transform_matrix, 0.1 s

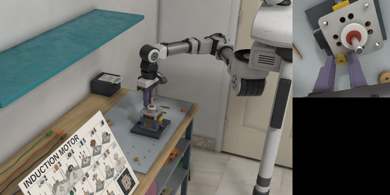R 650 -20 937, 1 0 -100, 17 99 0, 21. Base. Camera 102 1380 1733, 33 -83 -46, -93 -38 2
matrix: -0.985 0.172 0.005 0.650 0.172 0.985 0.004 -0.020 -0.004 0.005 -1.000 0.937; gripper: 0.021
base: 0.000 0.000 0.000

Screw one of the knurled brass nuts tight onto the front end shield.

matrix: -0.991 -0.132 0.004 0.650 -0.132 0.991 0.005 -0.020 -0.004 0.005 -1.000 0.937; gripper: 0.009
